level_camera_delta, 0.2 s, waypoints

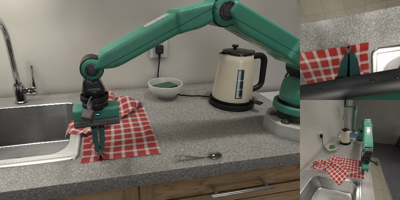R -139 364 551, 0 100 0, -97 0 -26, 3. Camera 400, 0 38 92, 100 1 0

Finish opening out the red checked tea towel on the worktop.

R504492501500501500501
